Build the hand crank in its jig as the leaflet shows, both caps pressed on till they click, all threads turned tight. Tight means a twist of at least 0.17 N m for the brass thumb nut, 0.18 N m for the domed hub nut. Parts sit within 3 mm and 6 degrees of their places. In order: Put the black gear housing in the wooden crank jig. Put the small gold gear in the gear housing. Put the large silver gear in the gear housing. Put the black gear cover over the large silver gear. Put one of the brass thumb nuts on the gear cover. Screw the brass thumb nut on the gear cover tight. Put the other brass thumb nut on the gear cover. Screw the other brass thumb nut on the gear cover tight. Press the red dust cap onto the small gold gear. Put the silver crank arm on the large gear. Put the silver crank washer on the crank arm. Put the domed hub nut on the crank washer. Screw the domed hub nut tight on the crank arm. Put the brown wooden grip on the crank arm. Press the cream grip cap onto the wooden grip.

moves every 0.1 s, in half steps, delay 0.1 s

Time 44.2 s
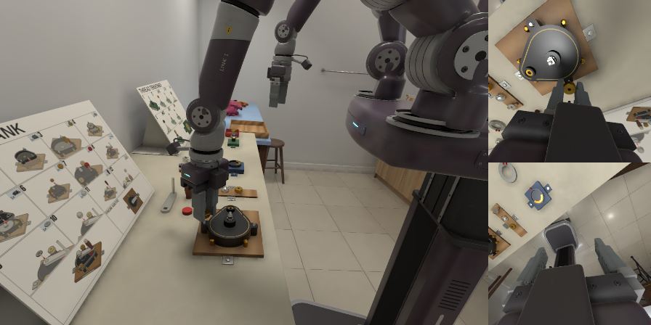C523 R533536476500600500540500592094e572423458 L484583367500600500438500422024e512462363

L501506502
L501508502
L502506501
L502506501
L502508501
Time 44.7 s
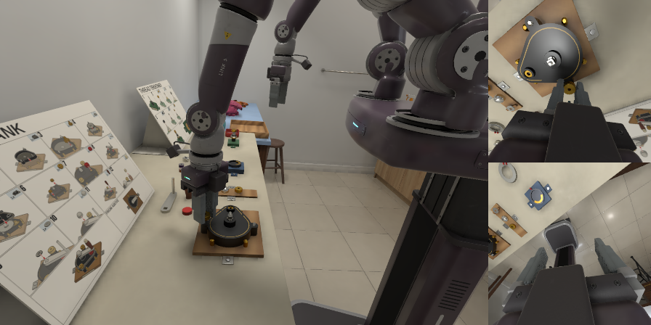C523 R532536476500600500540500592094e572423458 L484585368500600500438500422024e511464364

L502508499
L502498501
hold
hold
hold
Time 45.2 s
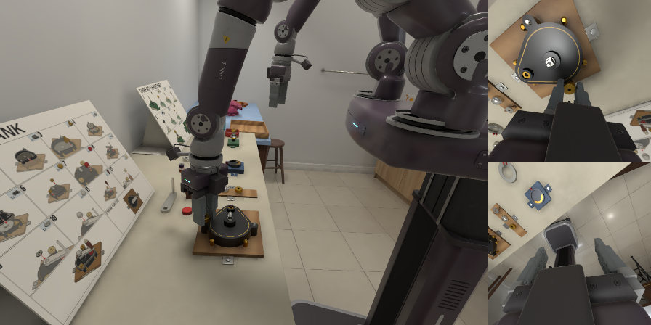C523 R532536476500600500540500592094e572423458 L484586368500600500438500422024e511465364

hold
hold
L504496499500544500500
L504500499500588500500
L502500499500606500500
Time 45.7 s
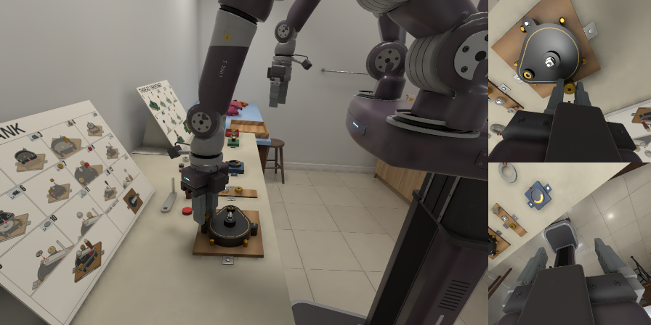C523 R532536476500600500540500592094e572423458 L484586368500600500422500437024e511464364

L502498499500606500500
L502498499500606500500
L502498501498608499500
L502498501498608501500
L502498499499608502500
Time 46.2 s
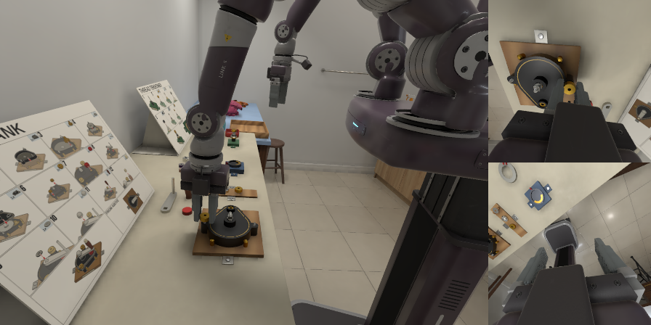C523 R532536476500600500540500592094e572423458 L484586368500600500404500530024e512464364

L502498499500606500500
L502498499500608500500
L502500501498608499500
L502500501498608499500
L502498499498608499500
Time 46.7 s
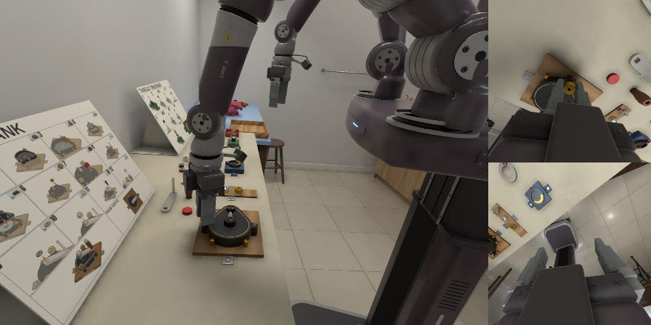C523 R532536476500600500540500592094e572423458 L484586368500600500471500596024e512464364

L502498499500608500500
L502498499500606500500
L502498499500606500500
L502500501499608502500
L502500501499608502500
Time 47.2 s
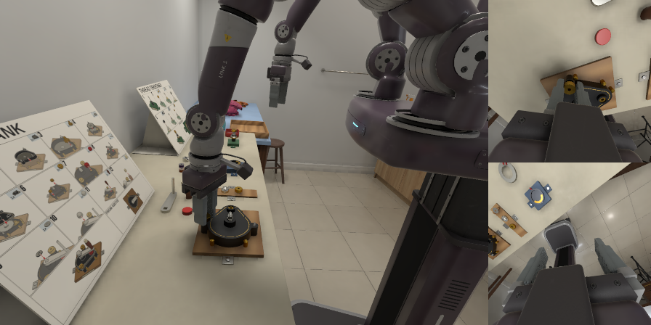C523 R532536476500600500540500592094e572423458 L484586368500600501564499577024e512464363

L502498501498608501500
L502498499498608499500
L502498499500608500500
L502498499500608500500
L502498501499608502500
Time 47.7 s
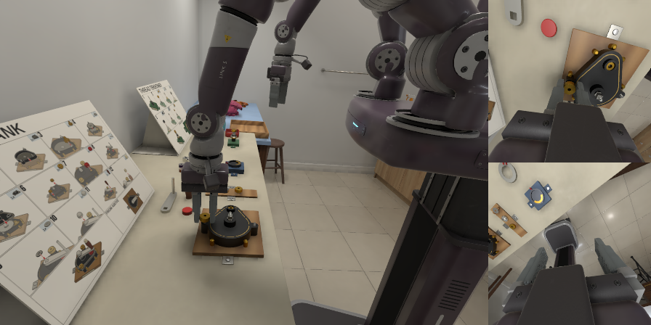C523 R532536476500600500540500592094e572423458 L484586368500600501599500488024e512465363

L502498501499606502500
L502498501499608502500
L502498499500608500500
L502498501498608499500
L502498501499600502500
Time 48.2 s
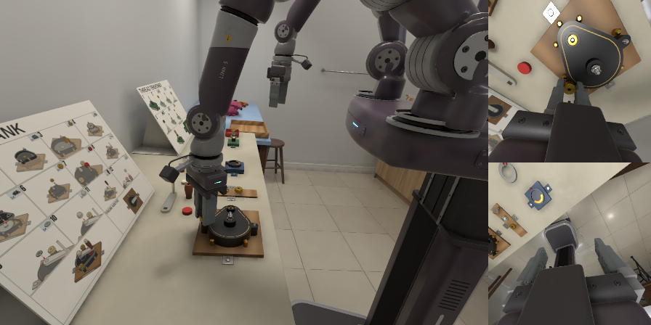C523 R532536476500600500540500592094e572423458 L484586368500600500544500410024e512465364

L502498501499564502500
hold
hold
hold
hold
hold
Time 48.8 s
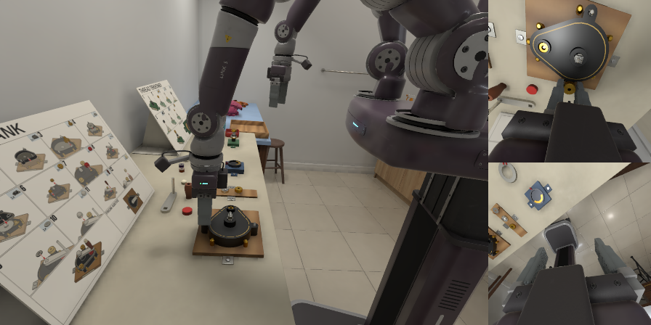C523 R532536476500600500540500592094e572423458 L484586368500600500508500400024e512465364

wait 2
L502498501500456500510
L502498501502410501508
L502500501502388501500
L502500501502388499500
L502498501501388498500
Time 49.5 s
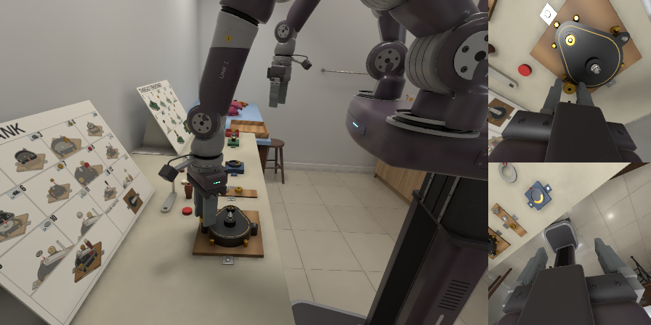C523 R532536476500600500540500592094e572423458 L484586368500600501572501431032e512465364

L502498499500386500500
L502498499500386500500
L502498501502386501500
L502498501502386501500
L502500499501386498500
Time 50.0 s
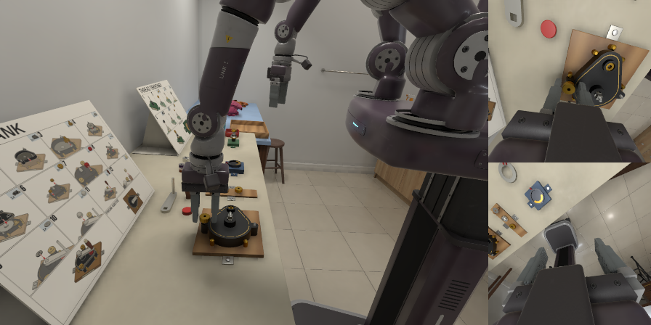C523 R532536476500600500540500592094e572423458 L484586368499600500596501528032e512465364

L502500499501386498500
L502498499502386501500
L502498501502388501500
L502498501502386499500
L502498501501386498500
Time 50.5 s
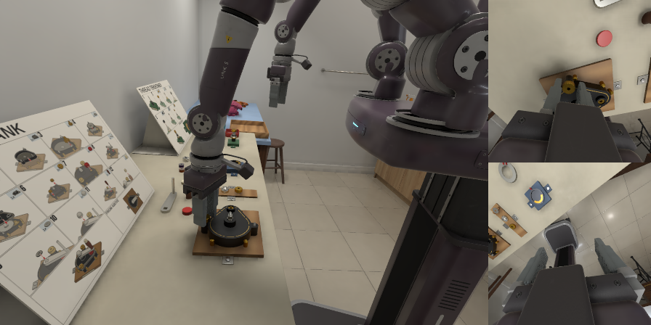C523 R532536476500600500540500592094e572423458 L484586368500600501524499597032e512465364

L502498499500386500500
L502500499500386500500
L502498501502386501500
L500498500502386501500
L502498499502388501500
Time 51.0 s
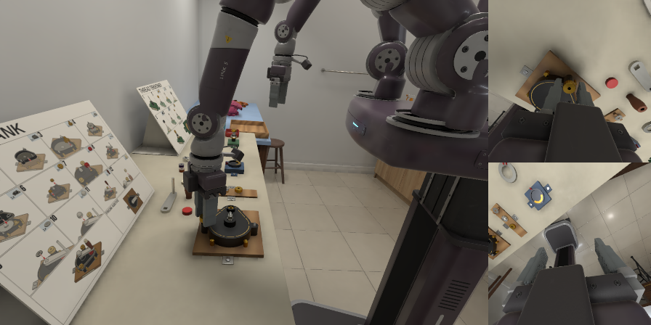C523 R532536476500600500540500592094e572423458 L484586368500600500428500570032e512465364

L502500499500388500500
Re498502499 L502498501500386500500e491498502
L502498501502388501500
L502498501502386501500
L502500499502386501500
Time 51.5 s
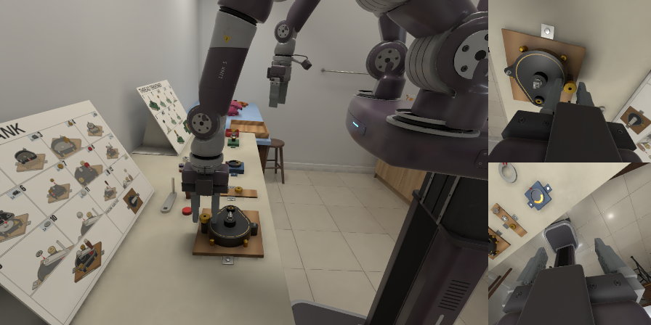C523 R532536476500600500540500592094e572423458 L484586368500600500403500474032e511465364

L501498498500388500500
L501498498500388500500
L502498501502394501500
L502498501502432501500
L502498501500474500500
